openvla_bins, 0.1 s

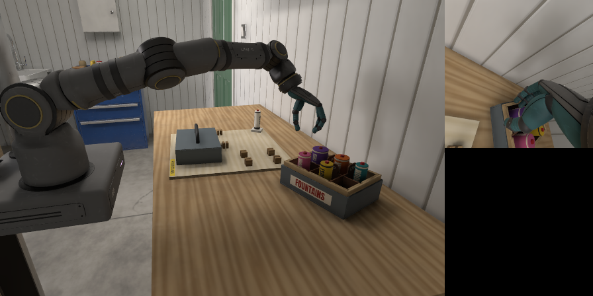R 234 -57 748, -2 96 27, 94 11 -31, 33, tips 13 16 105, 18 62 106, 3 62 105. Base. Camera 370, -1 -92 -39

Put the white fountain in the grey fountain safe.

124 125 135 132 140 129 105 128 128 128 128 128 128 128 128 128 128 128 128
